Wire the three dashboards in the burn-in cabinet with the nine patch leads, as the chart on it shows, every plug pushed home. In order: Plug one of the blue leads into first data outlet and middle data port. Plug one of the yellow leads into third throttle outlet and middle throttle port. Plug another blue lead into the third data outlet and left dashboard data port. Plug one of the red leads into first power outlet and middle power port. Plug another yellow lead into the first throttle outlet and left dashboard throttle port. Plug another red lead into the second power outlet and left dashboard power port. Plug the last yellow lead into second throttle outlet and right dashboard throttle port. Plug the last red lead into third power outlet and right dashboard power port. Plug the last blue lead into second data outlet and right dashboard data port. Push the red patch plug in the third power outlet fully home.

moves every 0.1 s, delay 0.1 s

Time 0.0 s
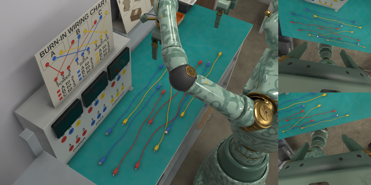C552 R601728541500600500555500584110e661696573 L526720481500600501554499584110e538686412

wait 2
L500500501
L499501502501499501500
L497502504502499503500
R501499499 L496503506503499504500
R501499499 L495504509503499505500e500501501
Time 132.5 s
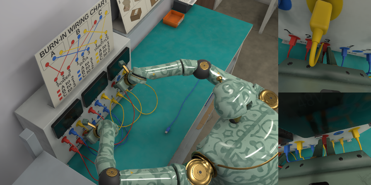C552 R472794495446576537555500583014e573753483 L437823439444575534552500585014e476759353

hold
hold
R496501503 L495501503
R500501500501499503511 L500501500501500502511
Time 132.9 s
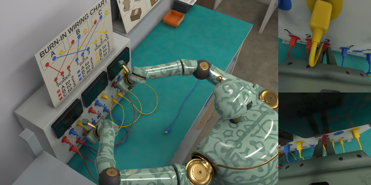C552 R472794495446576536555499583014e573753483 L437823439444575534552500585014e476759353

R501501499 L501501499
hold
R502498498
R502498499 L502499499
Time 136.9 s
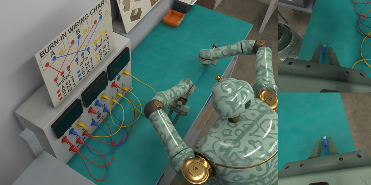C552 R611831574532574559588500452025e655757524 L541832456464574443416500554025e518766434

hold
hold
R499504500500502500500 L499505500500499500500
R499511500500503500500 L499511500
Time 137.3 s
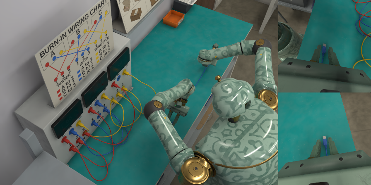C552 R611832574532574559588500452025e654758524 L541832456464574444416500554025e518767434

R499516500500503500500 L499517500500499500500
R499517500500503500500 L499518500500499500500
R499514500 L500515500
R500510500 L500509500
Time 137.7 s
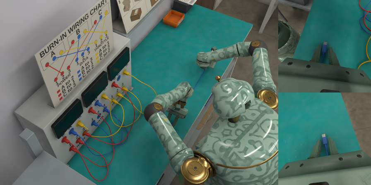C552 R610839574535574557585500448025e651760525 L540839457465574443415500552025e518771435

R500504499 L500504499
L500501499
hold
R501500500500500500475 L501500500500500500475
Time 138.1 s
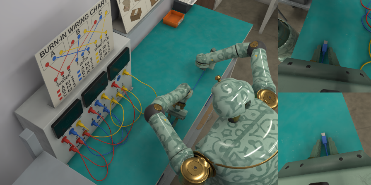C552 R610840574535574557585500448025e650762525 L540841457465574443415500552025e519773435

R501500500
L500499499
R500499499
hold
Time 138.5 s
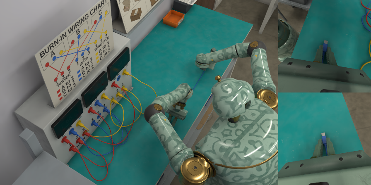C552 R610841575535574557585500448014e650762525 L540841457465574443415500552014e519773435

hold
R499494498 L501495501
R497487496500499500500 L501489502
R491476492500496500500 L499480502500503500500
R484468487500493500500 L495472502500507500500
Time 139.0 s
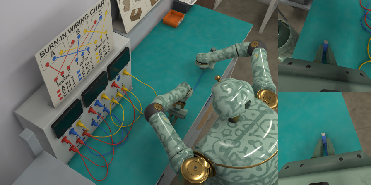C552 R609838574535574557586500448014e650761525 L540839457465574443415500552014e519772435

R476461482500489500500 L489466501500512500500
R471459479500486500500 L485463499500515500500e493467494
R468458477500484500500 L482462499500516501500
R467459477500483500500 L481462499500517501500
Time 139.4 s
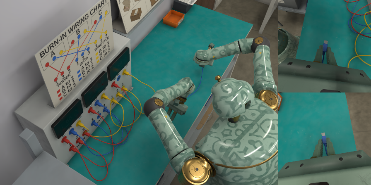C552 R600824567526574562592500462014e651752523 L537826458457575449424500565014e517760433

R466461477500483500500 L481463499500517500500
R464465475500484500500 L481464498499517500500
R460471472500484500500 L477467498499517500500
R457476471500483500500 L472470498500518500500
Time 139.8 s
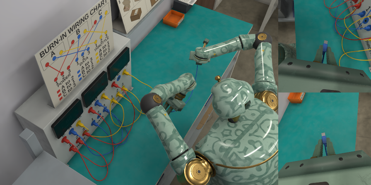C552 R586808557510574566599500485014e649744521 L529811457446575461442500581014e514744427

R456480470500483500500 L468474498500517500500
R455482469500484500500 L466477498500517501500e481481473
R455482469500484500500 L465478498500517501500
R455482469500483501500 L465479498500517500500
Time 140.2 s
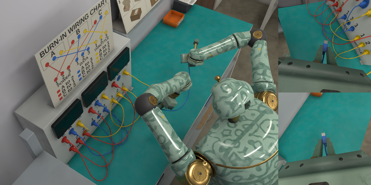C552 R568799545495574567600499508014e639738519 L516800457438574476464500593014e508734417

R455484468500483501500 L464483498500517500500
R455488468500483501500 L463488498500517500500
R454492468500483500500 L461494498500518500500
R453496468500483500500 L460499497500518500500
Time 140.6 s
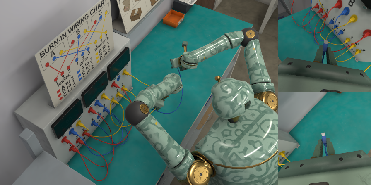C552 R549793532479574564595500532014e628734516 L501793456434574492488500599014e499729403

R453499468500483500500 L460503497500517500500
R453499467500483501500 L462506498500517500500
R453499467500483501500 L468514498500517501500
R453499467500483501500 L474523498501518501500e478525472
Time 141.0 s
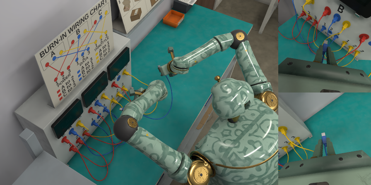C552 R529792518464574557584499554014e614735513 L484794455434575509514500599014e489731389

R453497468499483500500 L479531498501518500500
R453494468500483500500 L481535499500517499500
R455491470500484501500 L482535500500516500500
R457490473500485501500 L482533501500515500500
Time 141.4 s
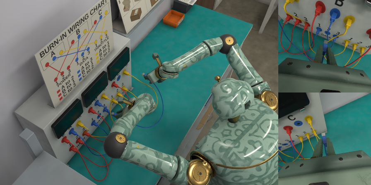C552 R510791505452574547569499572014e601737507 L474806455438575525538500593014e481742378

R460495483500488501500 L481528504501510500500
R465503493500492501500 L480523508501506500500
R471510505500496501500 L480519512
R476514513 L481516513
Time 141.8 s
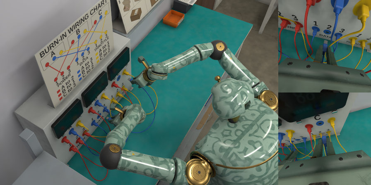C552 R493789497445574538556500583014e591741501 L466818457443574535552500586014e477751373

R483513513 L485511510500500500500
R489509510 L490507506
R495504505 L496502503
hold
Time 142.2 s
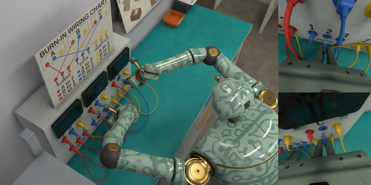C552 R485794501444574537555500584014e585747499 L459823461443574535552500585014e477756376

hold
hold
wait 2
R501499501
hold
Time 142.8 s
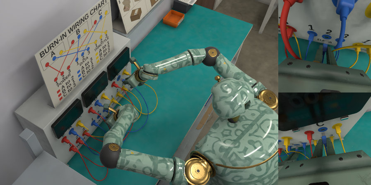C552 R484795502444574537555500584014e585747498 L459824461443574535552500585014e477756376

R501499500
hold
hold
R498499501 L498498501
R495498502 L495498503
